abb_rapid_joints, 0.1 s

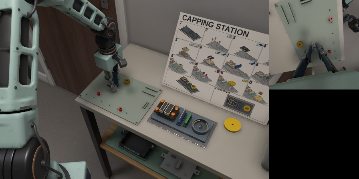R joints 4 43 -19 101 21 38 90, 510 -157 29, 1 0 -100, -82 57 -1, 23. Torso joints 334. Base. Camera -205 -255 775, 67 1 -74, -5 -100 -6
MoveAbsJ [4.1,43.4,-18.6,101.3,20.8,38.3,90.4], vmax, fine, tool0;
g_MoveTo 23.0;
Set_torso [333.7];
Set_base [0.0,0.0,0.0];

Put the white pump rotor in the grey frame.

g_MoveTo 10.0;
Set_base [0.1,0.0,0.0];
